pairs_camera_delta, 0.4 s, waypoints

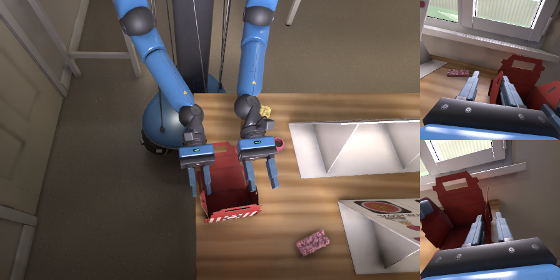R -23 137 699, 14 93 -33, -99 11 -12, 28. L 137 115 667, 14 93 -33, -99 11 -11, 48. Base. Camera 746, 6 -43 -90

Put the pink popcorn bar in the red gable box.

R: position x=-9 y=-40 z=-6 rotation rx=+1.4 ry=+1.4 rz=+0.0 | L: position x=+2 y=-21 z=+6 rotation rx=+2.6 ry=-0.9 rz=-0.5 grip=+6 | base forward=+0 left=+0 turn_left=+0.0
